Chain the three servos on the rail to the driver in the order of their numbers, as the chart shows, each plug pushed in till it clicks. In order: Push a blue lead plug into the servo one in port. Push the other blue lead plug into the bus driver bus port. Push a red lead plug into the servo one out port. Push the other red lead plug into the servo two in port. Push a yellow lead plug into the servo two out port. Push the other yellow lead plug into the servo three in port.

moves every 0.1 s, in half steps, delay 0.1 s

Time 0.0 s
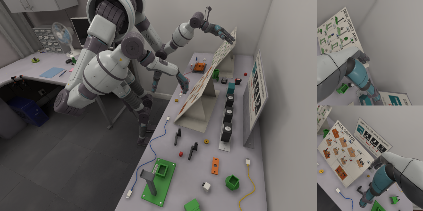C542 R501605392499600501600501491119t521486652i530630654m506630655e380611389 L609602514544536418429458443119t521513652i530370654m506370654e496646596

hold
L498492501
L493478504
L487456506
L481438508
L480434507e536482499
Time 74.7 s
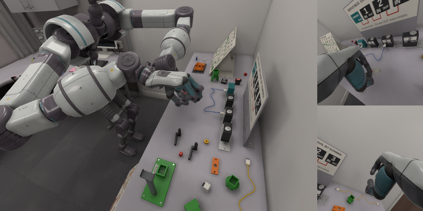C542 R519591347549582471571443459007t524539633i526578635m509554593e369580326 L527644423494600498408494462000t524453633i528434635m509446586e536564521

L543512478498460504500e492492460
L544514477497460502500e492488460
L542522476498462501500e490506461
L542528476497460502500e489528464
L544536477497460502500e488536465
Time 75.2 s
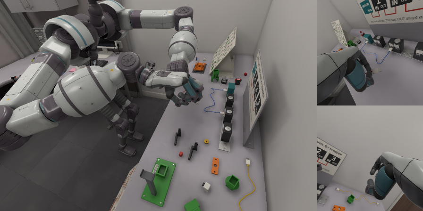C542 R519591348549582471571443459007t524539633i526578635m509554593e369580326 L537648417493600494426491433000t524453633i528434635m509446586e534563511

L544542477497460502500
L544548477497462502500
L543552478497464502500
L540556482497470499500
L539558483497474499500
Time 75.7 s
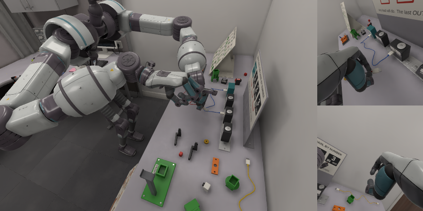C542 R519591348549582471571443459007t524539633i526578635m509554593e369580326 L548659411493599489453487413000t524453633i528434635m509446586e530573502

L538556485497480499500e481532467
L538552485497484499500e481526467
L537534484499490498500
L534518486
L527504487
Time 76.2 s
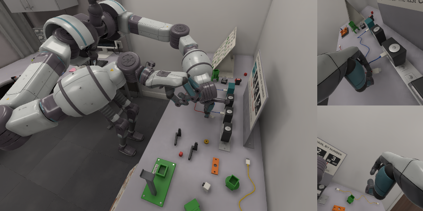C542 R519591348549582471571443459007t524539633i526578635m509554593e369580326 L557671407494599488466486407000t524453633i528434635m509446586e525581494

L519500493499500498500
hold
L504498500
L500500500499500498500m500499498
Lm500499497
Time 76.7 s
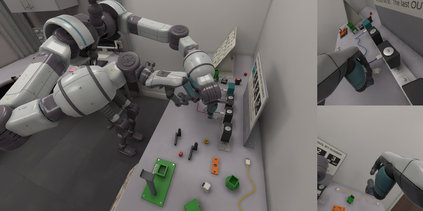C542 R519591348549582471571443459007t524539633i526578635m509554593e369580326 L561671405495599487466486407000t524453633i528434635m509446586e524582491

L500500500
Lm500500498
hold
Lm500500499
hold
L502500499501496497500
L505500497503490493500
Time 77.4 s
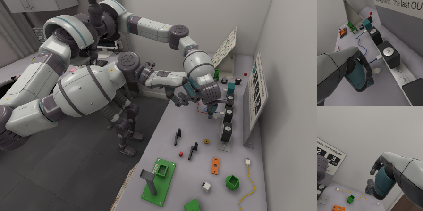C542 R519591348549582471571443459007t524539633i526578635m509554593e369579326 L561671405495599487466486407000t524453633i528434635m509445582e524582491

L508500495505484490500
L509500492506482487500
L509502492506482487500e480518472
L509502492506482487500e477530474
L510502494504482488500e478532476
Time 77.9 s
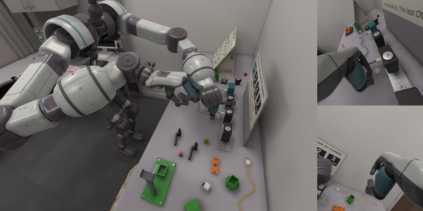C542 R519591347549582471571443459007t524539633i526578635m509554593e369580326 L563671404506599491478492403000t524453633i528434635m509445582e521584485

L511500495504484488500e478524476
L511502495504488491500
L510504494m500500501
L512500493
L511500495
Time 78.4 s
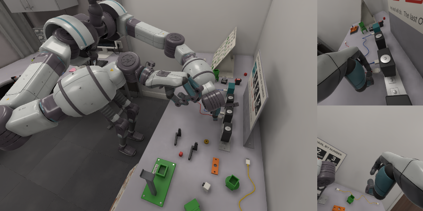C542 R519591348549582471571443459007t524539633i526578635m509554593e369580326 L566672403513599495488496401000t524453633i528434635m509445582e516589479

L512500497m500500499
L514500496t501495498m500500498
L515500493i501504498m500500497
L516500492t502494498i501505498
L514500496i501505498
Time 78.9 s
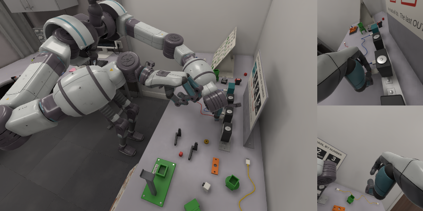C542 R519591348549582471571443459007t524539633i526578635m509554593e369580326 L569672402514599495488496401000t522452633i528434635m509445580e514589477

Lt503494497i501506497
Lt503493497i501507497
Lt503492496i501507496
L504500500i501508496
Lt503491496
